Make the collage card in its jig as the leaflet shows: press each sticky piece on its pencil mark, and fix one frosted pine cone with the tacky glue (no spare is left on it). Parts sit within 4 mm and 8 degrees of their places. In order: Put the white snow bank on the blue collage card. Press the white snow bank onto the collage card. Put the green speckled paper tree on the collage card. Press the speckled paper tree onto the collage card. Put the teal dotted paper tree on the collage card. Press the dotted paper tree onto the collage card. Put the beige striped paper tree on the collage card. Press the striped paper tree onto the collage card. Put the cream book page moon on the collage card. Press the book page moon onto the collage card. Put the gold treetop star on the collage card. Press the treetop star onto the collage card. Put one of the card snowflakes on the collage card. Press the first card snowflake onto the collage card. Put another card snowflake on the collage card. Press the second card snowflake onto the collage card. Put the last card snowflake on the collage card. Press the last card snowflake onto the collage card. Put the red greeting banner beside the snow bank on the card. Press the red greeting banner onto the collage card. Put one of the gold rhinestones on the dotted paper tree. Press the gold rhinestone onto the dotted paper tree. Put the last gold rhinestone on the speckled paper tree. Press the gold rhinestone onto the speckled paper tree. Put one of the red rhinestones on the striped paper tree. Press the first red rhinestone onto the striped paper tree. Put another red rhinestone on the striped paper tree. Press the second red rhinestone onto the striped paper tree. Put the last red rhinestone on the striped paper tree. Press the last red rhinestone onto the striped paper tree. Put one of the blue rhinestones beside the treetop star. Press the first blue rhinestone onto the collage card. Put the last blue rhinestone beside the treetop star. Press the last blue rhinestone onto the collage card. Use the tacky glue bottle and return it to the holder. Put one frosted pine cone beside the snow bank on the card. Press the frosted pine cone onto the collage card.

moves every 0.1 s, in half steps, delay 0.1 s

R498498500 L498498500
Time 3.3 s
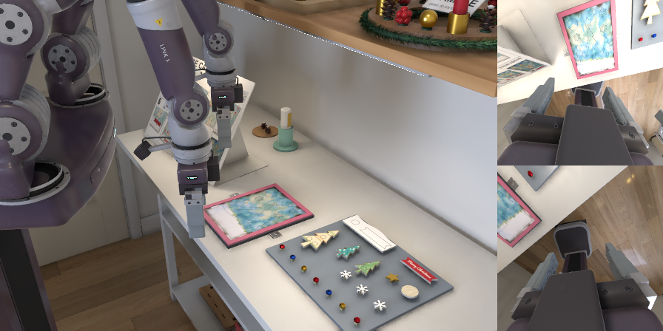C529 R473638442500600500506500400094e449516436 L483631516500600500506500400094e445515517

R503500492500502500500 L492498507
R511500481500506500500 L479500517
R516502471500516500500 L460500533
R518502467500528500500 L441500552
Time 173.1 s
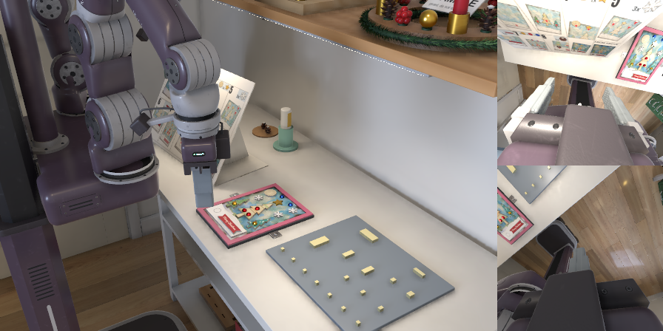C529 R478615424500600500506500400000e441520467 L452614569500600500552500415094e395520557

B511523500
B505510500
hold
hold
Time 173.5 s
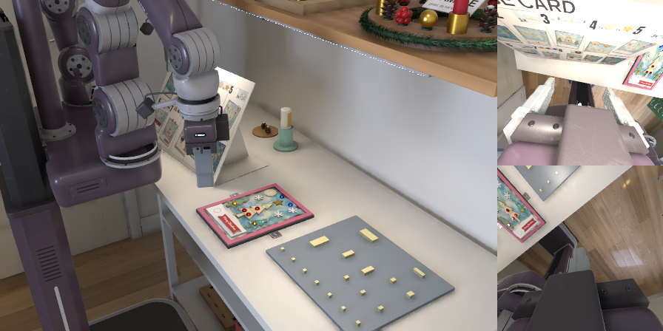C529 R477615436500600500506500400000e441520479 L451615582500600499552499415094e394520569

hold
hold
hold
R499502502 L499502502
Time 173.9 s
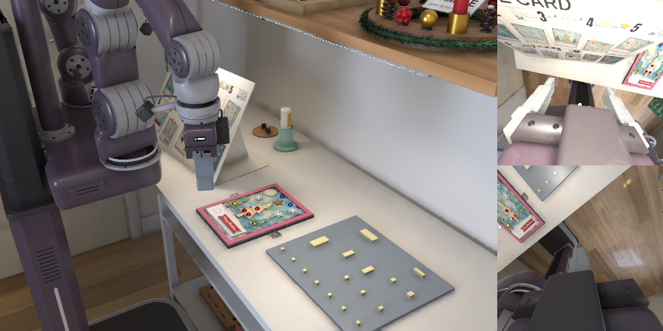C529 R477616434500600500506500400000e441520478 L451614580500600500552500415094e394520569

R500512500e500512500 L500510500e500512500
R500524500e499526502 L500524500e500526500
R499534502e499538502 L499536502e498538499
R499544502e501542498 L499546502e502542501
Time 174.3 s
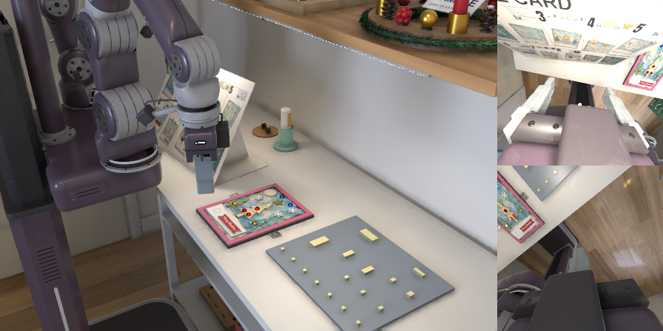C529 R477619435500600500506500400000e441523478 L451617580500600500552500415094e394522569

R499552502e505544496 L499552502e506544501
R500548500e502544497 L500548500e504544500
R500544500e500544500 L500544500e500544500
R499542502e499544502 L499544502e498544499
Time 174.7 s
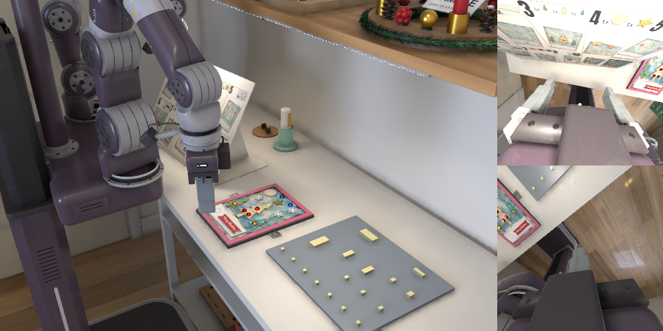C529 R477629435500600500506500400000e442532478 L451628580500600500552500415094e395531569

R499540502e499544502 L497542501e498544499
R500540500e499544502 L499542502e498544499
R500542500e500544500 L499544502e500544500
R499542502e500544500 L499544502e500544500
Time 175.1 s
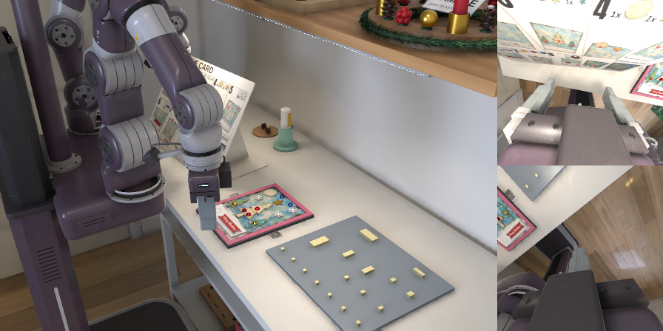C529 R477638435500600500506500400000e441542478 L451637580500600500552500415094e395541569

R499542502e500542500 L500542500e500544500
R499542502e500542500 L500542500e500542500
R500540500e500542500 L499540502e500542500
R500538500e499542502 L499540502e498542499
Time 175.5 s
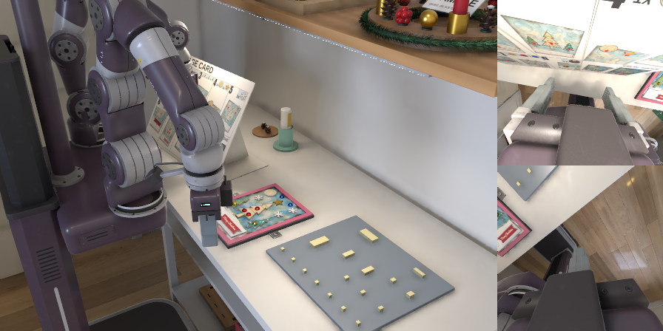C529 R477647435500600500506500400000e442551478 L451646580500600500552500415094e395550569

R497532501e495542504 L500532500e494542499
R497522501e494534506 L500522500e492534498
hold
L499502502
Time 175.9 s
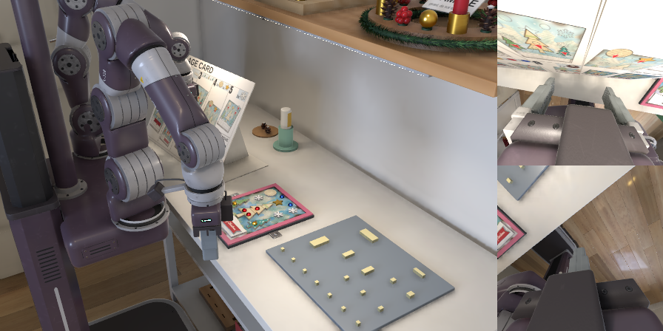C529 R477654435500600500506500400000e441559478 L451653580500600500552500415094e394558569

hold
hold
hold
L503490495501500498500
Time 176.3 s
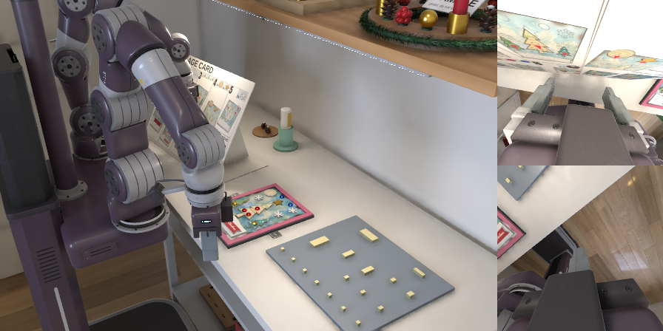C529 R477655435500600500506500400000e441559478 L451653580500600500552500415094e394559569

L511480488500500496500
L526480469501500489500
Re500502500 L543484451500500484460e502492497
L552482440498498483460
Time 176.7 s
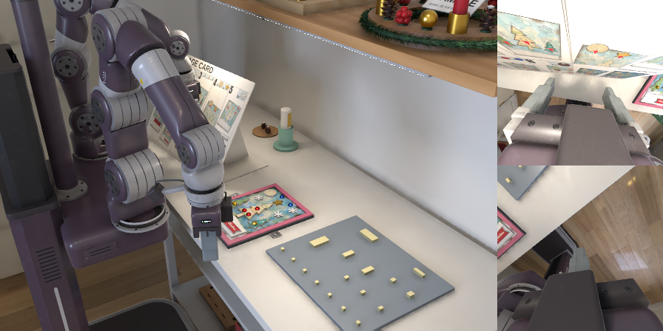C529 R477655435500600500506500400000e441559478 L455650575505600501552498415093e393559569

L557480435495496484468
L559478435494496485500
L561478435493494487500
L561476435491494488500
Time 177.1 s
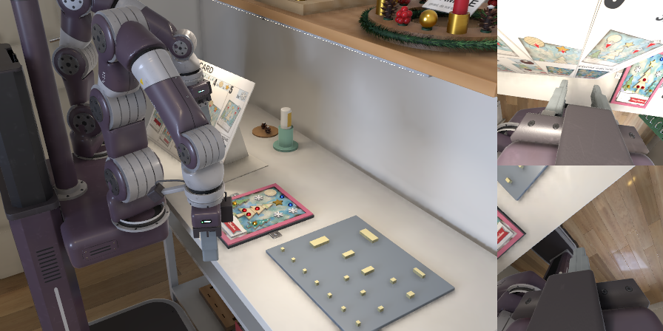C529 R477655435500600500506500400000e441560479 L467646562516599499554491416047e396558568

L562476438490492490500
L564476439490490490500
L565478440490490490500
L568480444490490490500
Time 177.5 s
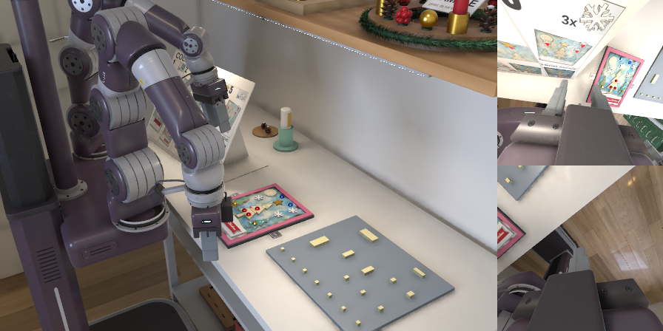C529 R477655435500600500506500400000e441560479 L480641548523597495558482421047e403559565

L571482450491490491500
L579486461492492489500
L585490474495494488500
L588496489497498489500
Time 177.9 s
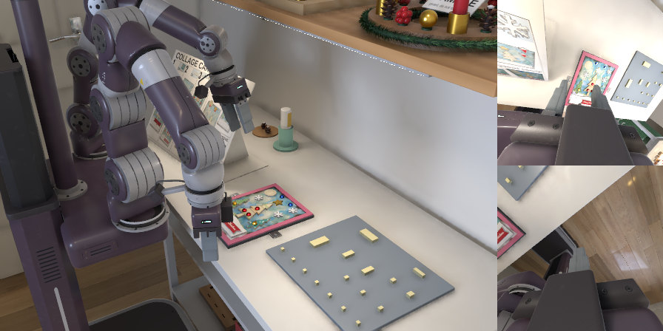C529 R477655435500600500506500400000e441560479 L496637539529595492562474426047e414561561

L589502504500500488500
L588506519501502487500
L584506530502502488500
L582506538504504489500
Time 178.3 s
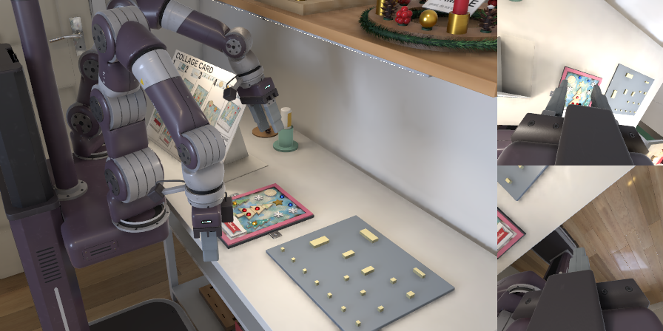C529 R477655435500600500506500400000e441560479 L515638540536593491560470425047e427567559

L579506546504504489500
L576508553504504489500
L570508559504504489500
L565506564502506488500
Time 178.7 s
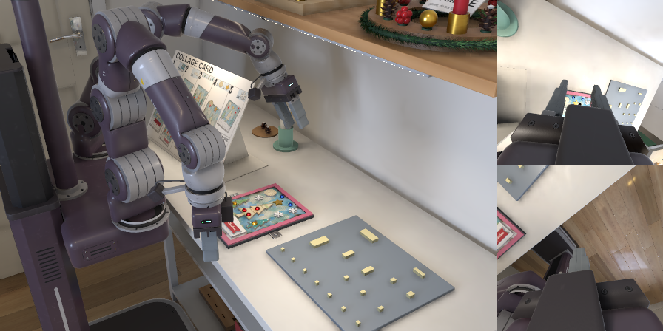C529 R477655435500600500506500400000e441560479 L531640549542591493555468423047e438574561

L562504566503508486500
L556504572505512487500
L550504576509516489500
L536504579510522490500
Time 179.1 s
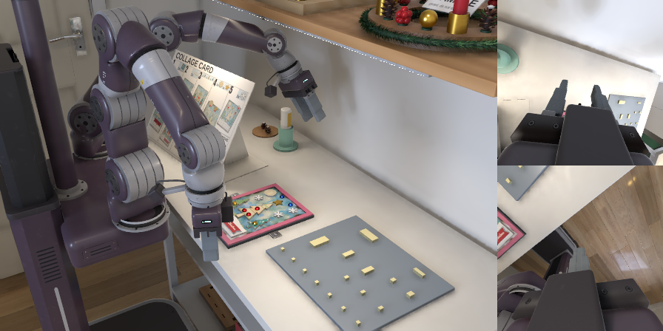C529 R477655435500600500506500400000e441560479 L544641563548587492547467418047e446581567

L520502580513526489500
L498500574516530488500
L482498565517532489500
L471498557517532491500
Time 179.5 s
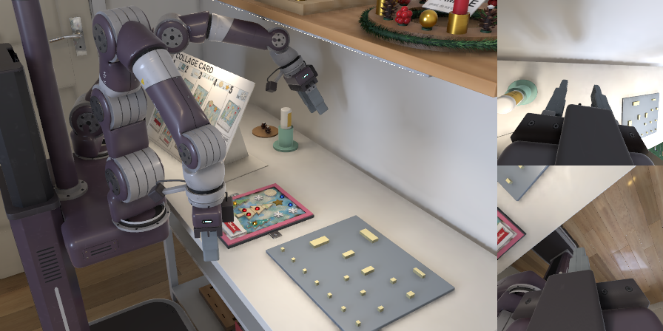C529 R477655435500600500506500400000e441560479 L547642578553584490527473408047e449584575

L461500554518532492500
L454500554518532492500
L447500555520532493500
L439502556519530495500
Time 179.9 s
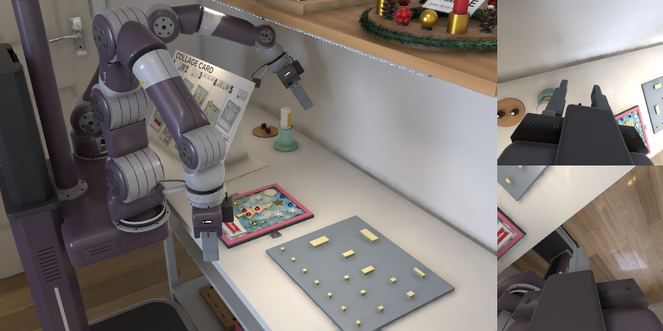C529 R477655435500600500506500400000e441560478 L539642590556582488503484401047e442579580

L435502555518530496500
L436506554514526499500
L441510549512522500500
L455512537509516500500
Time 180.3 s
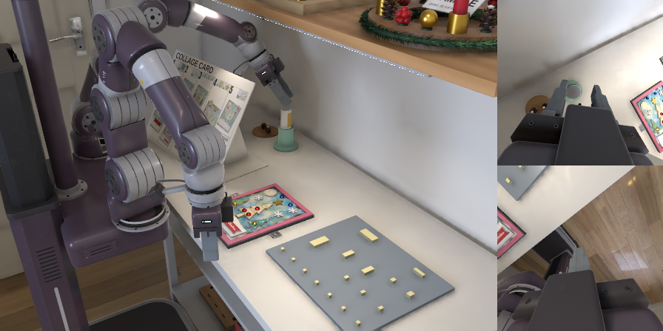C529 R477655435500600500506500400000e441560478 L526643601556582487482496402047e434573585

L470512522506510501500
L485508510
L495502504501502503500
hold
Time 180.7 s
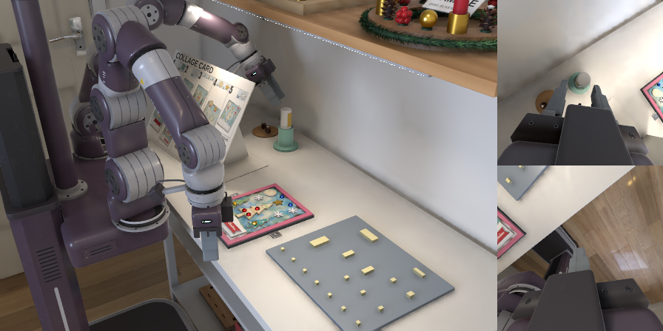C529 R477655435500600500506500400000e441560478 L521645606555583486476500403047e430572587

hold
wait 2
L497498498
hold
hold
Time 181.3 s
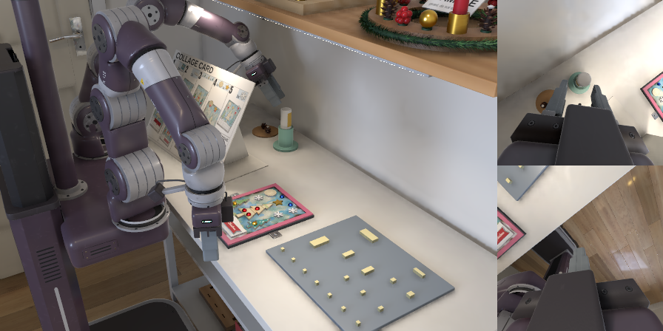C529 R477655435500600500506500400000e441560479 L521645606554583486476500403047e431572587

hold
L501504494500504500500
L503512490500506500500
L506516490500506500500
L509516491
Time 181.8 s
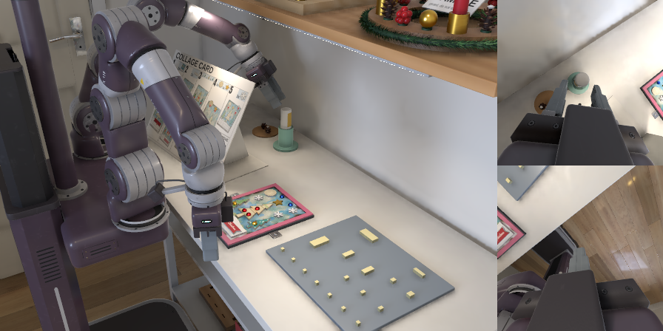C529 R477655435500600500506500400000e441560479 L521646604553583485473500404047e431573587

L514524492
L520532493
L522534494
L516528495
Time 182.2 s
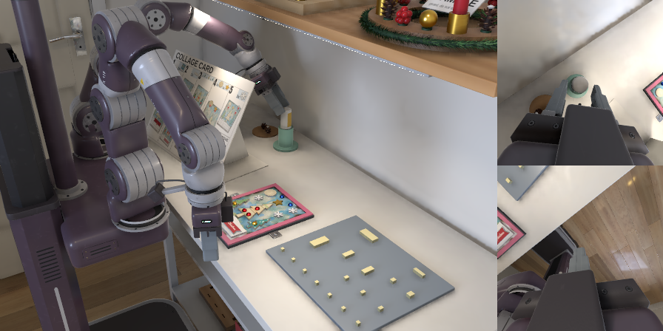C529 R477655435500600500506500400000e441560479 L525652603553583484472500404047e435576588

L509518496
L505508498
hold
hold
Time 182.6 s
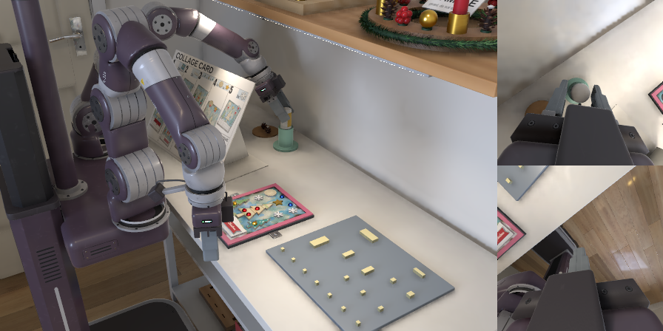C529 R477655435500600500506500400000e441560479 L528657602553583484472500404047e439579588

L497498501501500498497
hold
L498498499500500500497
hold
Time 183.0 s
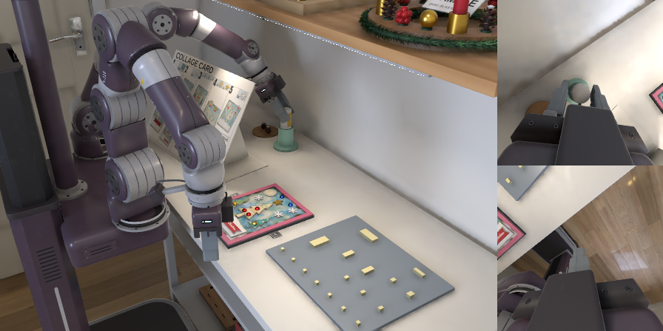C529 R477655435500600500506500400000e441560479 L528657602554583485472500404044e438579588

L498498499500500500497
hold
L497498501498500499497
hold
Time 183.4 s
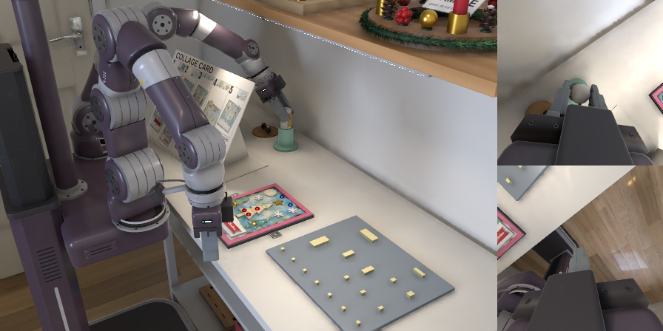C529 R477655435500600500506500400000e441560479 L528657602553583485472500404038e439579588

L497498501500500500497
hold
L498498499500500500497
hold
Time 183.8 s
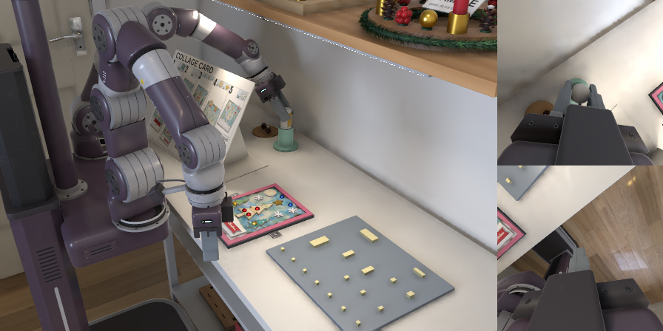C529 R477655435500600500506500400000e441560479 L528657602553583484472500404031e439579588

L499498502500500500497
L497498501500500500497
L497498501500500500497
hold
L498498499501500498497
